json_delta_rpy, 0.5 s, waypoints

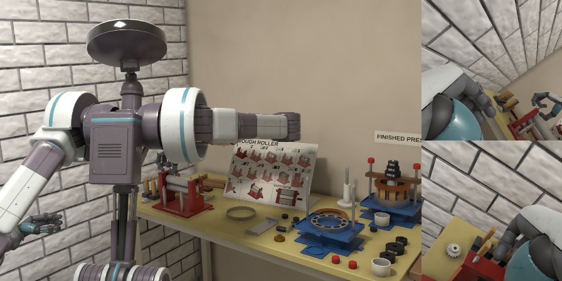R 593 67 146, 1 6 -100, 54 84 6, 20, tips 24 30 133, 25 87 136, 9 54 92. L 135 369 82, 46 -89 -4, -89 -46 -3, 60, tips 21 -18 153, 30 -98 155, 6 -98 155. Base. Camera -1166 -510 675, 96 20 -20, 19 -98 -5

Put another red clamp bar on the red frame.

{"right": {"position": {"x": 0.2, "y": -0.2, "z": 43.1}, "grip": 0.07, "thumb": {"thumb_x": 0.1, "thumb_y": 8.7, "thumb_z": -2.2}, "index": {"index_x": 1.4, "index_y": -10.5, "index_z": -3.0}, "middle": {"middle_x": 0.0, "middle_y": 0.0, "middle_z": -2.1}}, "left": {"position": {"x": -0.1, "y": 0.0, "z": -0.3}, "thumb": {"thumb_x": 0.1, "thumb_y": -0.3, "thumb_z": 0.0}, "index": {"index_x": 0.0, "index_y": -0.2, "index_z": 0.0}, "middle": {"middle_x": 0.0, "middle_y": 0.1, "middle_z": 0.0}}, "base": {"forward": 0.1, "left": 0.1, "turn_left": 0.0}}
